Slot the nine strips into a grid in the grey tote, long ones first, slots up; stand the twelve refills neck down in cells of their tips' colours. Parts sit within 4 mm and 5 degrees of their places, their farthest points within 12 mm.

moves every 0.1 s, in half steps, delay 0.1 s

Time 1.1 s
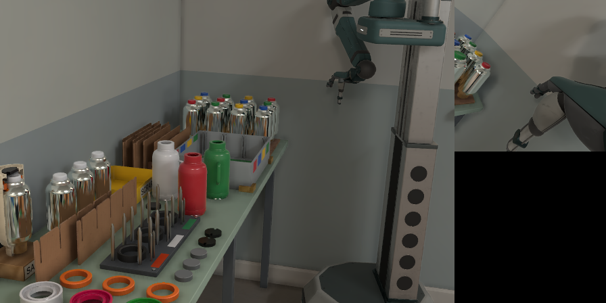C516 R620611877481588543473453584096t515488623i521606624m504606625e620515891

hold
Rm500498500
Ri498500500m500481499
Ri496500500m500456485
Ri495500500m501446462
Rm502460457
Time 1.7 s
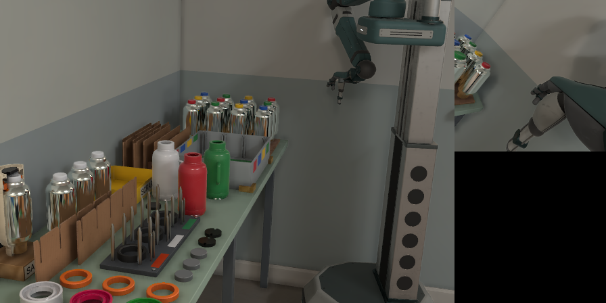C516 R620611877481588543473453584080t515488623i517606624m504560608e620515891

Ri498500500m502483470
Rm501496488
Rm500499494
Rt500501500i500499500m500500495
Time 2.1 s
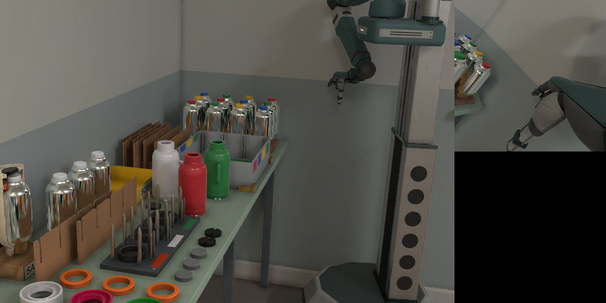C516 R620611877481588543473453584072t515488623i516605624m506543578e620515891

R494498502498498501500t500512501i500489501
R485492506496496500500t500513501i500487501
R471484513493492498500t500514501i500486501
R456478519490488497500t500513500i500486500
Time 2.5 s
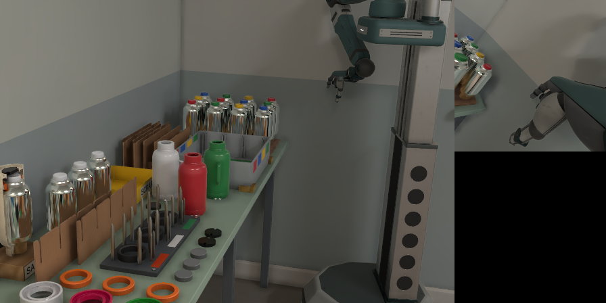C516 R617609879480590539470456585051t515501624i516591625m506543574e617509891

R441472524487482494500t500513500i500487500
R426466530486480490500t500513500i500488500
R416460532485478489500t500511500i500488500
R411458531484478487500t500509500i500489500
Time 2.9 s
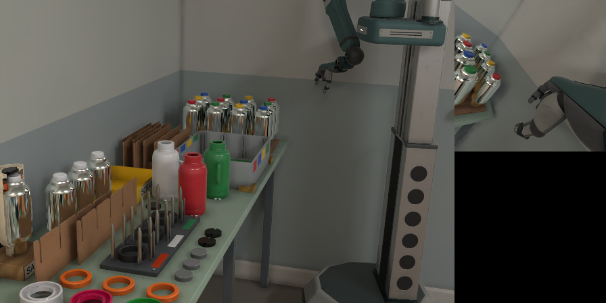C516 R602603885481594527455467583027t515517625i516575625m506543574e607484884

R411458531484478487500t500509500i500495500
R414458532486480486500t500501500i500499500
R421462528488482485500t501509498i501488497m500500499
R434470523491484486500t500503500i499498500m500500501
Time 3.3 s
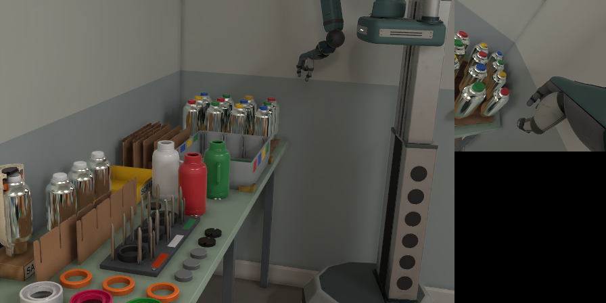C516 R583594891489598515440481578016t515524624i516567625m506543574e603460871

R449478517494488489500t501513497i501489497m500500499
R464484511495492493500t499498501i499503501m500500501
R481492505497496497500t499497501i499504501
R492498501
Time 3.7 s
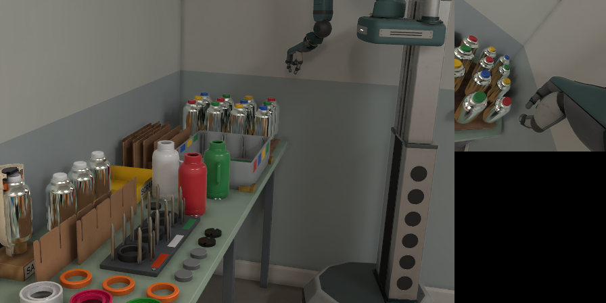C516 R575590894494599511434488574011t515528624i515564625m506543574e603453866

hold
R500500500
hold
B500500502
B500500507
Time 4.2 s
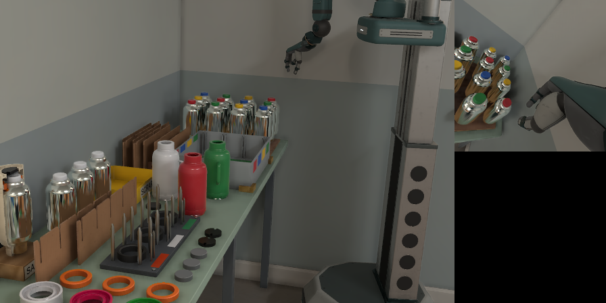C516 R575590894493599511434488574014t515526625i515567625m506543575e603453866

B500500515
B500500523
R499500498 B500500530
B500500537
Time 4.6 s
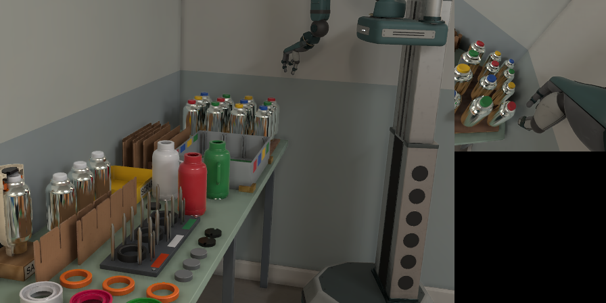C516 R570590888493599510430488570014t515526625i515567625m506543575e599453862

B500500543
B500500550
B500500555
B500500561
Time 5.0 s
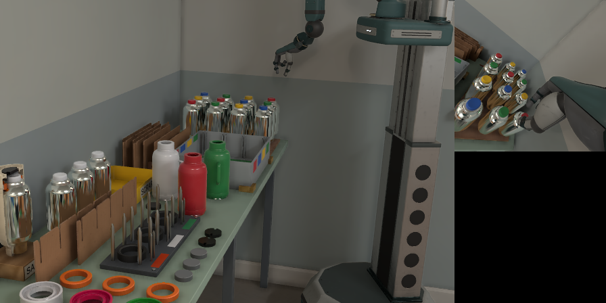C516 R559590873491599509420488559014t515526625i515567625m506543575e593454852

R499500498 B500500565
B500500569
B500500573
B500500577
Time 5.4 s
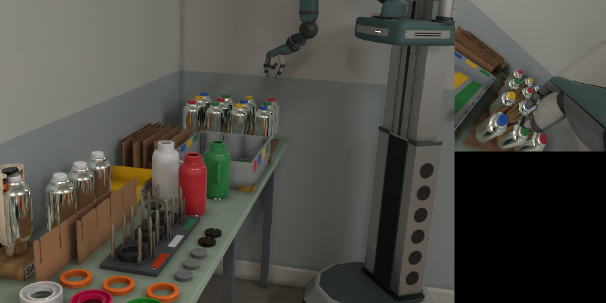C516 R549590850489599507409488540014t515526625i515567625m506543575e585454836

B500500579
B500500581
B500500583
B500500583
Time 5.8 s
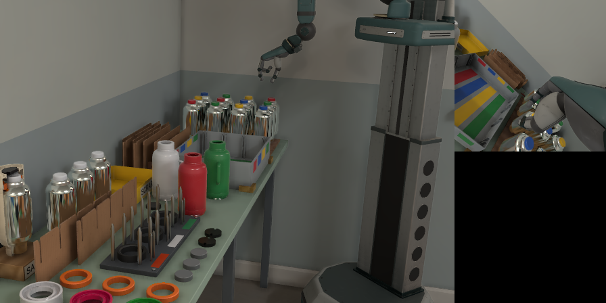C516 R543590820488599504402488517014t515526625i515567625m506543575e582454816

B500500583
B500500582
B500500581
B500500579
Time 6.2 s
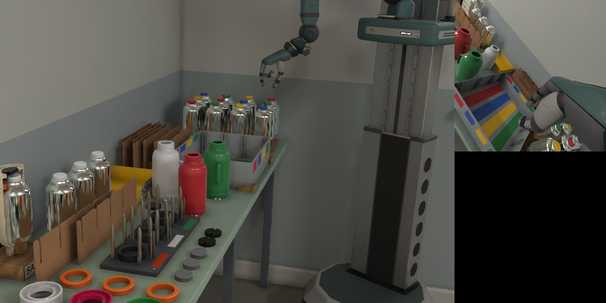C516 R544590790487599501401488492014t515526625i515567625m506543575e583454796

B500500576
B500500572
B500500568
B500500564
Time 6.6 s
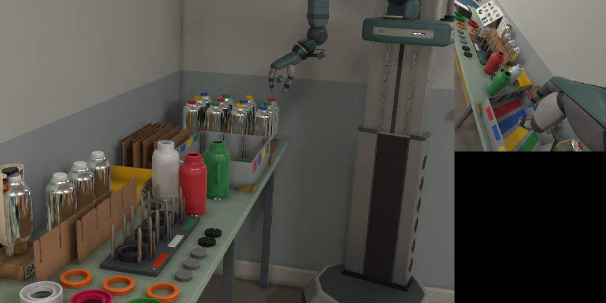C516 R552590764488599498405488470014t515526625i515567625m506543575e589454778

B500500559
B500500553
B500500547
B500500541
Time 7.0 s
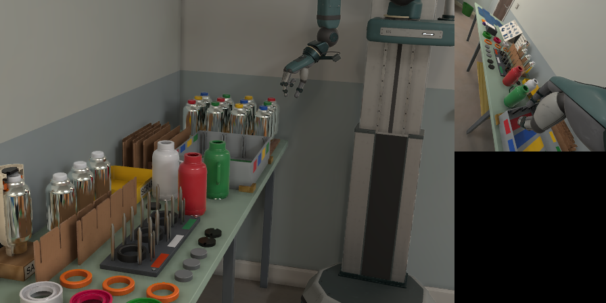C516 R561590746488599496412488455014t515526625i515567625m506543575e595454766

R500500500 B500500534
B500500527
B500500520
R499500503 B500500512
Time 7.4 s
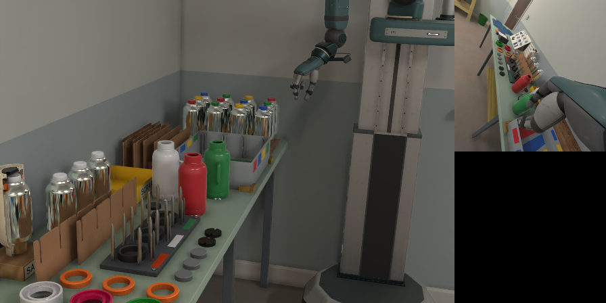C516 R568590737488599495416488447014t515526625i515567625m506543575e599454760

B500500505
B502500501
B507500500
B513500500
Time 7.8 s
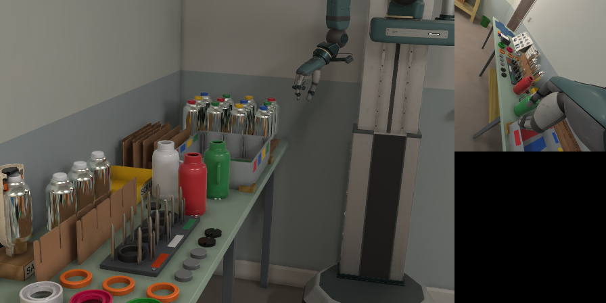C516 R568590736488599495416487447014t515526625i515567625m506543575e599454759

B519500500
B524500500
B529500500
B534500500
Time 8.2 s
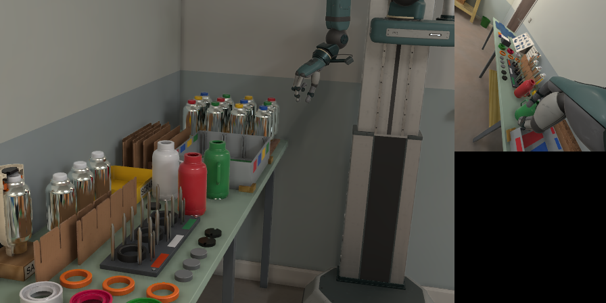C516 R566590726488599495416487447014t515526625i515567625m506543575e597454749

B539500500
B543500501
B548500501
B552500501
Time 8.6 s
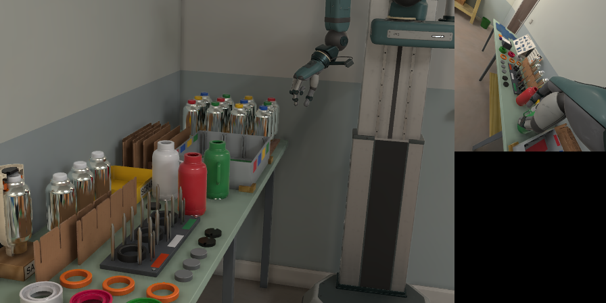C516 R562590707488599495417487446014t515526625i515567625m506543575e594454730

B556500501
B559500501
B562500501
B565500501
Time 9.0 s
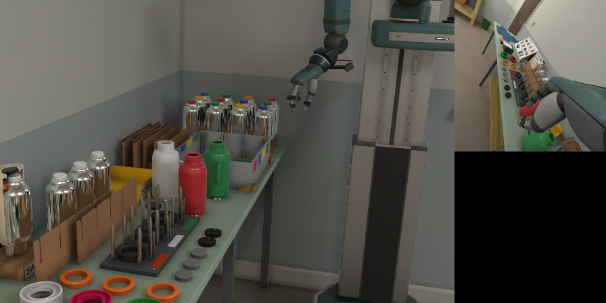C516 R557590681488599495417487446014t515526625i515567625m506543575e588454705

B567500501
B569500501
B571500501
B572500501
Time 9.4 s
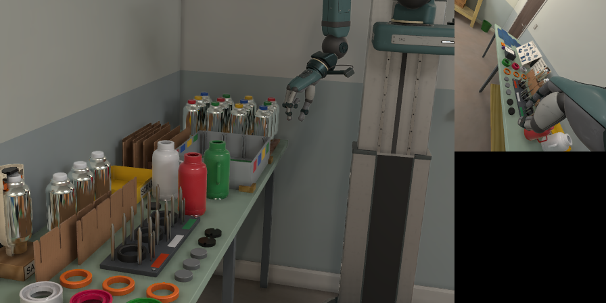C516 R551590651488599495417488446014t515526625i515567625m506543575e582454675

B573500501
B573500501
B574500501
B573500501
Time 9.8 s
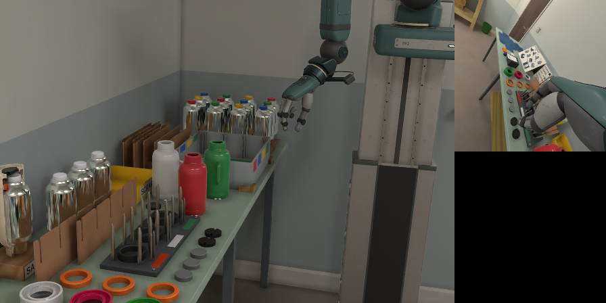C516 R545590619488599495417488446014t515526625i515567625m506543575e576454643

B571500502
B570500502
B569500501
B567500501
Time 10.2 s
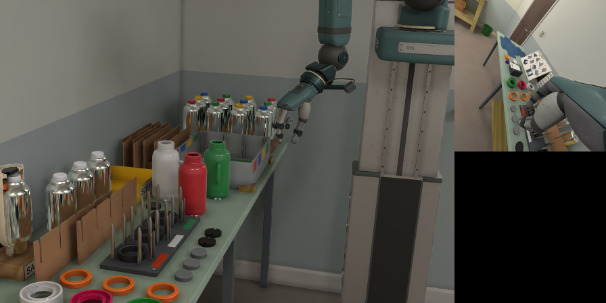C516 R539590588488599495417488445014t515526625i515567625m506543575e570454612

B564500501
B561500501
B558500501
B553500501
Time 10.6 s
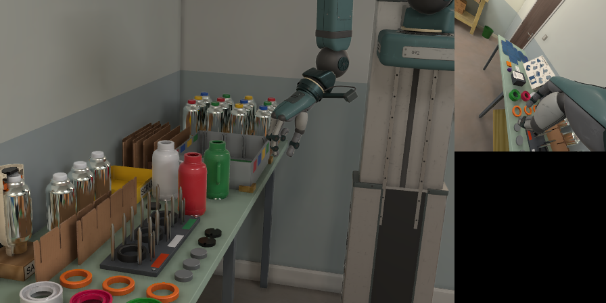C516 R534590561488599495417488445014t515526625i515567625m506543575e565454585

B550500501
B546500501
B542500501
B536500500
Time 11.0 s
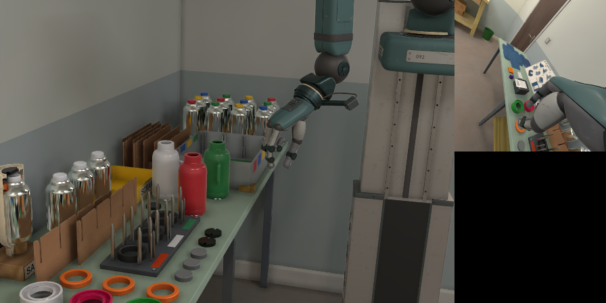C516 R530590541488599495417488445014t515526625i515567625m506543575e561454565

B531500500
B527500500
B522500500
B516500500
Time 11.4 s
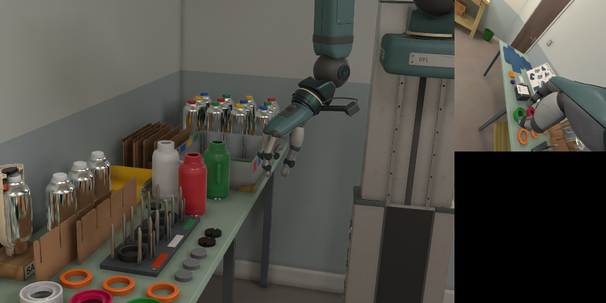C516 R528590529488599495417488445014t515526625i515567625m506543575e559454553

B510500500
B505500500
hold
hold
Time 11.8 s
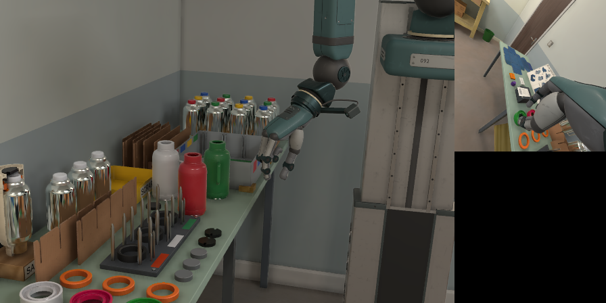C516 R528590526488599495418488445014t515526625i515567625m506543575e559454550

hold
R489496504500504500500
R474492512500506500500
R457486522500512500500
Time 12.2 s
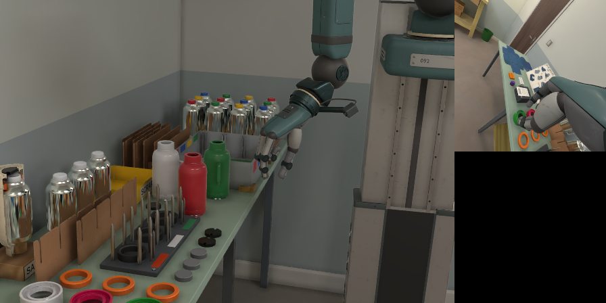C516 R525590527488599495416488447014t515526625i515567625m506543575e558453551

R442478534498516501500
R430474546498520501500
R420472556500522500500
R416470561500522500500
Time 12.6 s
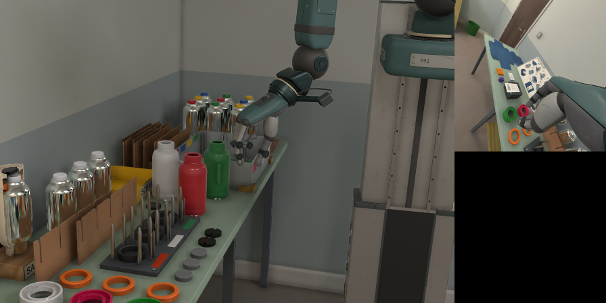C516 R510584536488599496410487459014t515526625i515567625m506543575e557449561

R418470567498522501500
R422470572498524501500
R426470577498522501500
R430472582500522500500
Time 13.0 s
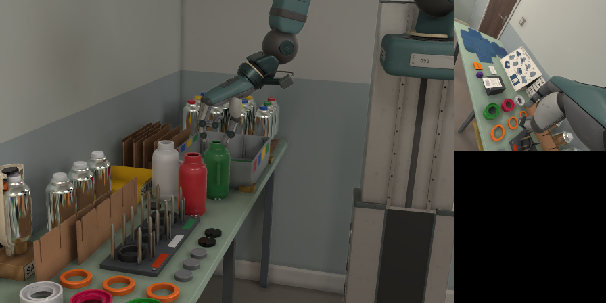C516 R493578551487599496404487476014t515526625i515567625m506543575e555446571

R434472585500522500500
R438472585498520501500
R441472588498520501500
R445474591498520501500
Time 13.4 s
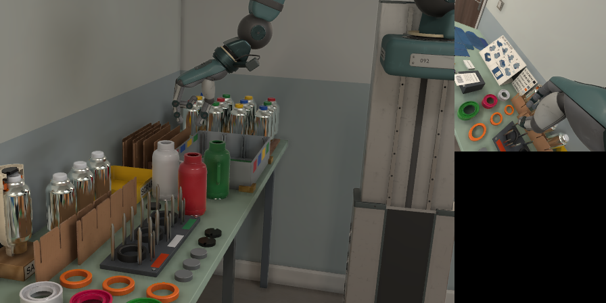C516 R479572569487599497401487492014t515526625i515567625m506543575e555445581

R450474594498520501500
R453474597500520500500
R456474598501520502500
R461476600499520503500
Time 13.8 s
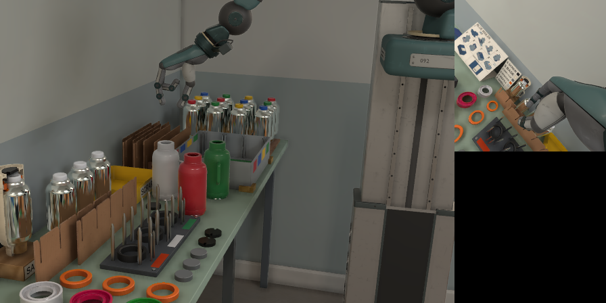C516 R468566589487599498401487507014t515526625i515567625m506543575e554445590

R465476601498520501500
R470474601500518500500
R472474602501518502500
R472476602501518502500
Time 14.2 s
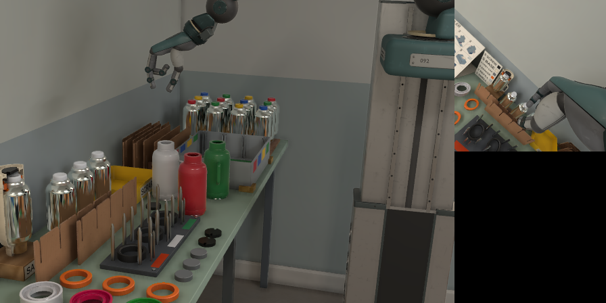C516 R461561611486599499403486521014t515526625i515567625m506543575e554446599

R473478598500516500500
R468482587500514500500
R465486573499512503500
R469492548
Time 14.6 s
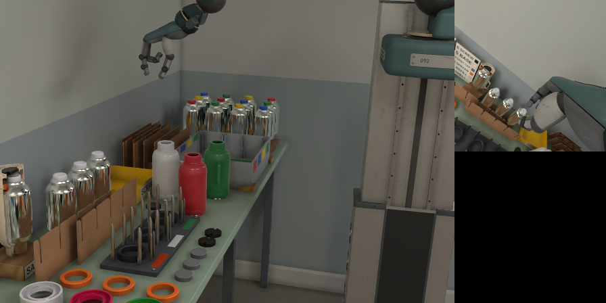C516 R454557629485599500406486532014t515526625i515567625m506543575e553450606

R474496527500502500500
R485498512
R497498503501500502500
hold
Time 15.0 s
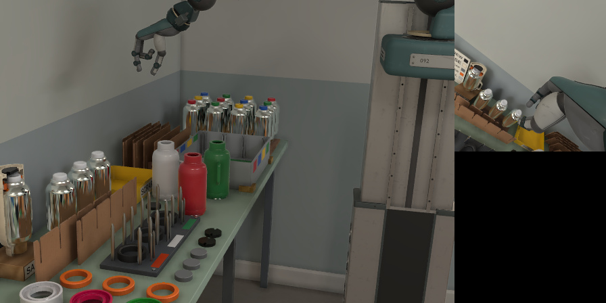C516 R450556633485599500407486533014t515526625i515567625m506543575e552452608

hold
R500500500
R498506501
R500514500e500514500
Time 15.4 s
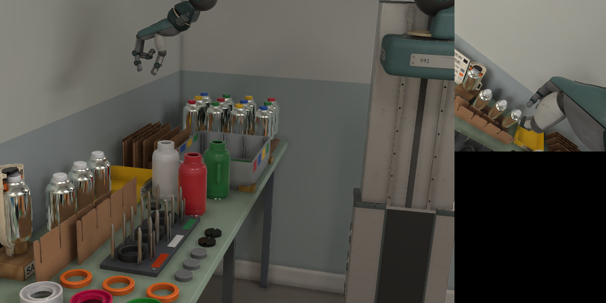C516 R450557633485599500407486533014t515526625i515567625m506543575e551452608

R500522500e502524499
R500528500e502532499
R500536500e500538500
R500546500e498544501
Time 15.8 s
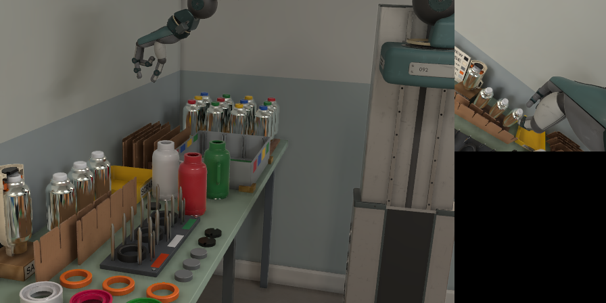C516 R450563633485599500407486533014t515526625i515567625m506543575e551459608

R500552500e496548501
R500550500e498546501
R502546499e498544501
R502542499e500542500
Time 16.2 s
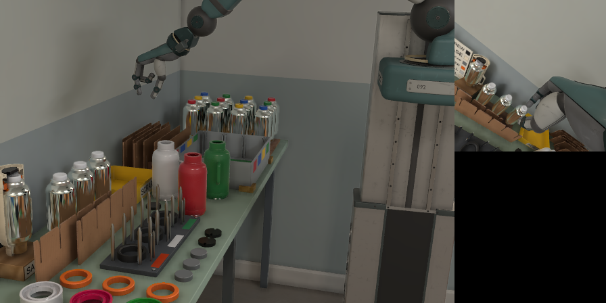C516 R450574633485599500407486533014t515526625i515567625m506543575e551470608

R500542500e500542500
R500540500e500540500
R500540500e500540500
R500538500e500540500
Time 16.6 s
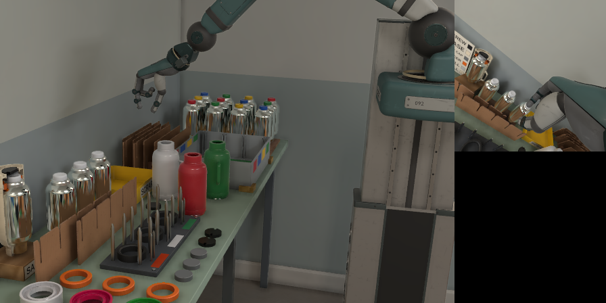C516 R450583633485599500407486533014t515526625i515567625m506543575e551479608

R502538499e502538499
R502540499e500540500
R500540500e500540500
R500540500e500540500
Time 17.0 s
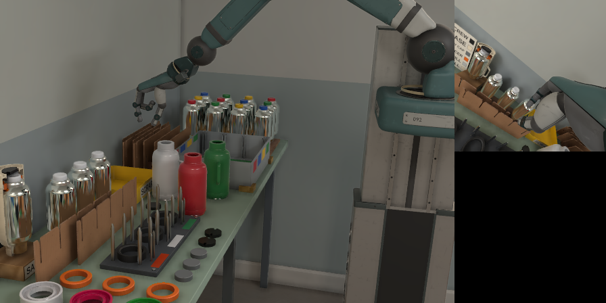C516 R450592633485599500407486533014t515526625i515567625m506543575e551487608

R500538500e500540500
R500540500e500540500
R500538500e500540500
R500538500e500540500
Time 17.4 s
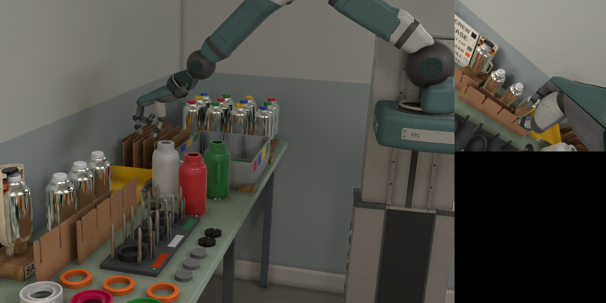C516 R450601633485599500407486533014t515526625i515567625m506543575e551496608

R500542500e500542500
R500544500e500544500
R500542500e500542500
R500538500e500540500
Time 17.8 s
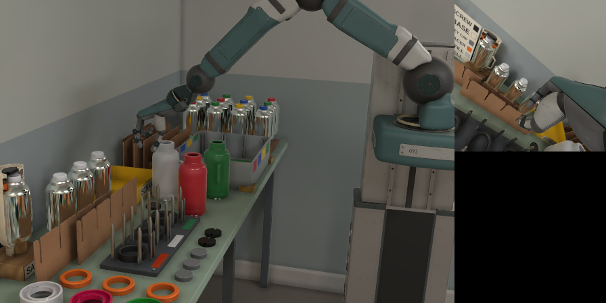C516 R450610633485599500407486533014t515526625i515567625m506543575e551506608

R500540500e500540500
R500540500e500540500
R500536500e502538499
R502528499e504534499
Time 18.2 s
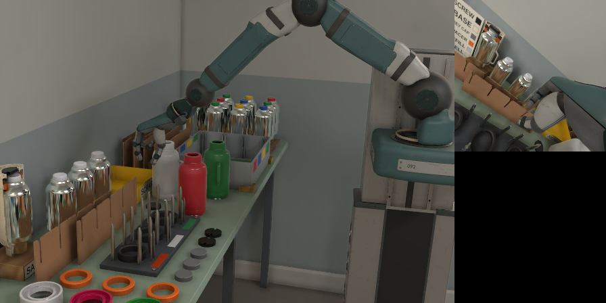C516 R450619633485599500407486533014t515526625i515567625m506543575e551514608

R502520499e504524499
R500510500e502512499
hold
hold
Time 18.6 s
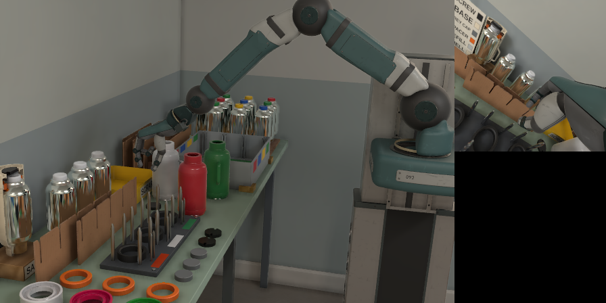C516 R450622633485599500407486533014t515526625i515567625m506543575e552518608

hold
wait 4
R492506507t500505499i500497499m500500499
R482514515499502498500t501518495i502485495m500500497
R469526525t501507499i501495499m500500499
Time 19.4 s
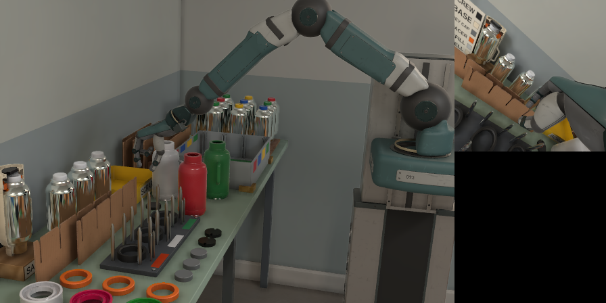C516 R449623634486599500407486534005t515533623i516561624m506543573e550520608

R459534533499502498500t502516495i503486496m500500498
R453538539t500494502i499505503m500500502
R452540542500504500500t500504499i500497499m500500501
R451540540500504500500t499491503i498508503m500500502
